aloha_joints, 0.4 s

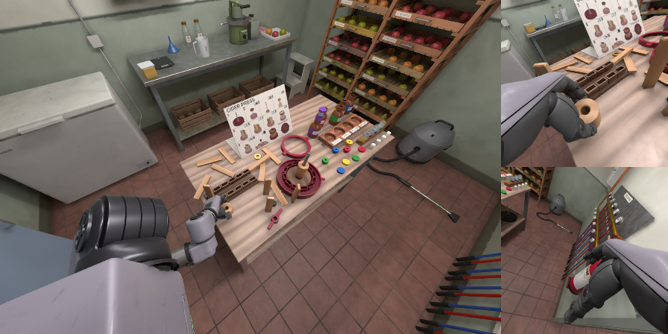R joints 32 93 125 89 -85 35, 423 -451 501, 0 0 -100, 100 0 0, 96, tips 15 -12 123, 26 105 124, 5 106 125, -16 106 122, -40 102 103. L joints -48 0 137 -38 -67 100, 212 367 82, 38 -4 -92, -10 -99 0, 43, tips 15 -17 124, 23 -75 125, 5 -75 125, -11 -40 59, -27 -38 54. Torso joints 785. Base. Head 65 54. Camera 190 66 789, 24 53 -81, 91 -42 0
[-0.841, 0.004, 2.389, -0.655, -1.177, 1.747, 0.45, 0.015, -0.017, 0.124, 0.023, -0.075, 0.125, 0.005, -0.075, 0.125, -0.011, -0.040, 0.059, -0.027, -0.038, 0.054, 0.561, 1.616, 2.180, 1.559, -1.475, 0.612, 1.00, 0.015, -0.012, 0.123, 0.026, 0.105, 0.124, 0.005, 0.106, 0.125, -0.016, 0.106, 0.122, -0.040, 0.102, 0.103, 0.785, 0.000, 0.000, 0.000, 1.142, 0.946]

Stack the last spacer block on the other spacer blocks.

[-0.495, 0.004, 2.468, -0.548, -1.491, 1.433, 0.29, 0.019, -0.056, 0.111, 0.021, -0.053, 0.119, 0.005, -0.053, 0.118, -0.011, -0.041, 0.057, -0.027, -0.039, 0.052, 0.561, 1.616, 2.181, 1.559, -1.475, 0.612, 1.00, 0.015, -0.012, 0.123, 0.026, 0.105, 0.124, 0.005, 0.106, 0.125, -0.016, 0.106, 0.122, -0.040, 0.102, 0.103, 0.785, 0.000, 0.000, 0.000, 1.142, 0.946]
